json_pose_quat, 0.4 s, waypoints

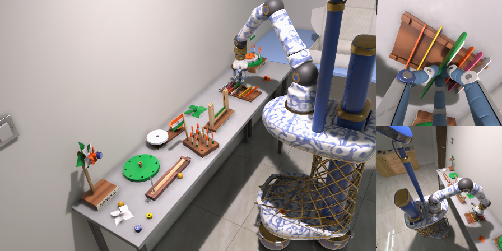R 487 -206 89, 2 0 -100, 99 -12 2, 0, tips 0 -8 146, 5 4 145, -5 4 146. Base. Camera -322 1402 1106, 49 -64 -59, -83 -54 -11
{"arm": {"position": [0.487, -0.206, 0.089], "rotation": [0.009, 0.747, 0.665, 0.007], "gripper": 0.000, "thumb": [0.000, -0.008, 0.146], "index": [0.005, 0.004, 0.145], "middle": [-0.005, 0.004, 0.146]}, "base": [0.000, 0.000, 0.000]}

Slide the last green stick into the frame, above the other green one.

{"arm": {"position": [0.483, -0.146, 0.172], "rotation": [0.004, 0.735, 0.678, 0.004], "gripper": 0.039, "thumb": [0.000, 0.020, 0.126], "index": [-0.026, -0.016, 0.114], "middle": [0.027, -0.016, 0.113]}}
